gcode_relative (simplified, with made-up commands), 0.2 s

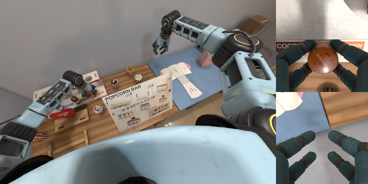R 648 -290 239, 26 -1 -97, 11 99 2, 17, tips 19 -17 131, 19 17 131, -19 17 131, -19 -17 131. L 511 260 70, 12 2 -99, 21 -98 0, 18, tips 19 18 130, 19 -16 130, -19 -16 131, -19 18 130. Base. Head -13 62. Camera 118 -14 685, 46 -11 -88, -22 -97 0

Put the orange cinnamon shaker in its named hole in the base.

T1 G91 G1 X0.0 Y0.0 Z0.0 A0.0 B0.0 C0.0 S17.8
T2 G91 G1 X0.1 Y-0.3 Z-1.6 A0.0 B0.0 C0.0 S3.0
